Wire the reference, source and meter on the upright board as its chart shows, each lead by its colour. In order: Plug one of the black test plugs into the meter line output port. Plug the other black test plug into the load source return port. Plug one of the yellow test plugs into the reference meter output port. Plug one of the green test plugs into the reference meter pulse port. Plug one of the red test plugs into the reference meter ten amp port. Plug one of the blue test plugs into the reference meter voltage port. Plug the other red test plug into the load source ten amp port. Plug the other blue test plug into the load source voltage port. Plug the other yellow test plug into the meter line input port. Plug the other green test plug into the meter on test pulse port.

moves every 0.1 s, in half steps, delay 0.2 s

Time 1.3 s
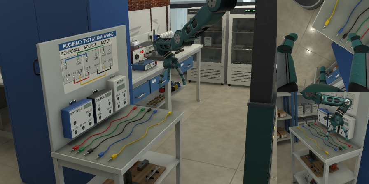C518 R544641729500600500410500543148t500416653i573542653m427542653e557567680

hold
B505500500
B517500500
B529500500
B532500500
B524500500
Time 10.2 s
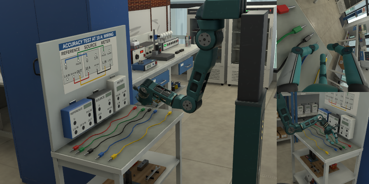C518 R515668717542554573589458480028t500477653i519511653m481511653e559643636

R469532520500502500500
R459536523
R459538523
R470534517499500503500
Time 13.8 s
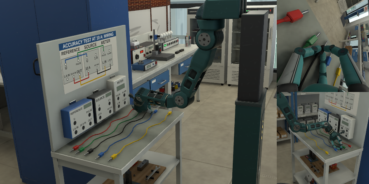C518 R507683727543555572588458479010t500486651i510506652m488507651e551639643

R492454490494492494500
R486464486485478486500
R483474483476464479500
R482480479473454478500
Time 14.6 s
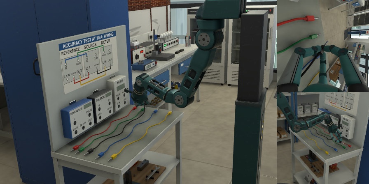C518 R501668721522566572578444528010t500486651i510506652m488507651e552639644

R482490485488436508500
R481494488493438515500
R480498492497440520500
R477502500500440525500
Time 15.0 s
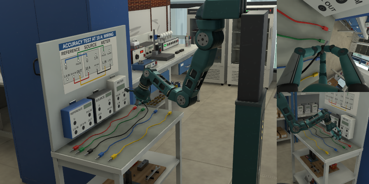C518 R496666716486574566557451567010t500486651i510506652m488507651e557640646

R474506505504442528500
R477508508506450530500
R482508509507460527500
R487506507507472519500
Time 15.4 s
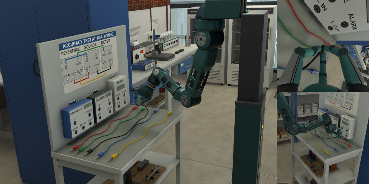C518 R489667716441564549529459587010t500486651i510506652m488507651e562640649

R491504505504482511500
R496502501502490506500
R500502500
hold
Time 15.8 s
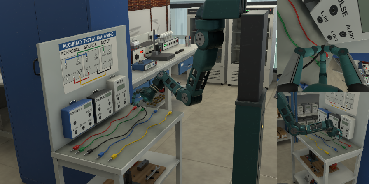C518 R486668717428556542520459589010t500486651i510506652m488507651e562639652

R500500500
R498500501
R487498507
R477496512499500498500
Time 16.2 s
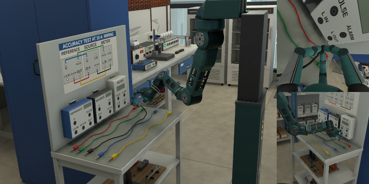C518 R486668717428555541519459589010t500486651i510506652m488507651e562639652

R473496514
R475500513
R479500512
R480500509
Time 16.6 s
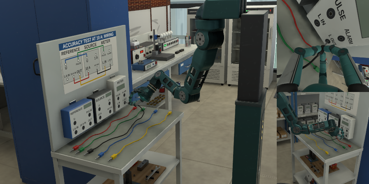C518 R481667720428556541519459589010t500486651i510506652m488507651e559637656

R477498512
R473498514
R471498514
R468498518
